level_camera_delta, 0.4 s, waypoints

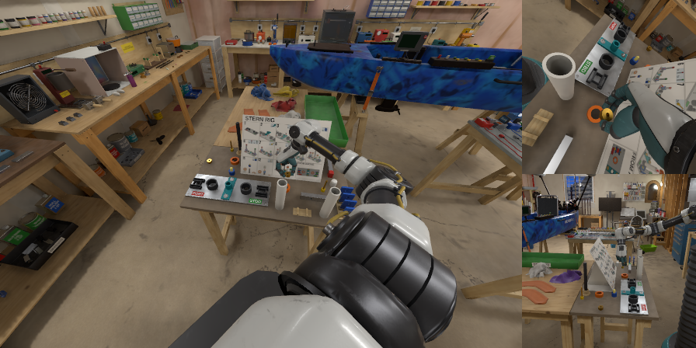R 117 576 541, 22 96 -17, -95 25 19, 19, tips 15 29 124, 24 63 126, 6 63 125, -10 43 56, -22 41 51. Base. Head -41 47. Camera 1546, 0 73 68, 100 1 0

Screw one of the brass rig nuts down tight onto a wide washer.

R499501501500500500485t502519494i498489497m500492496r500499500l500500500 B580546501 E501500
